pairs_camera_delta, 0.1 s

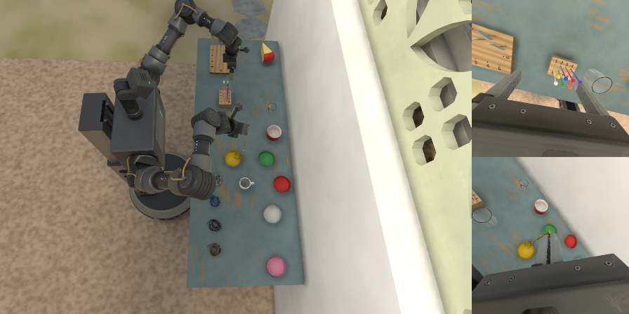R 46 -124 1195, 53 3 85, 82 25 -51, 3. L -32 -496 1504, -7 38 92, 9 92 -37, 110. Base. Camera 2248, 7 -38 -92

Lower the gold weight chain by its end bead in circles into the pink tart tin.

R: position x=+0 y=-1 z=-3 rotation rx=-0.1 ry=+0.4 rz=-0.7 grip=+1 | base forward=+0 left=+0 turn_left=+0.0
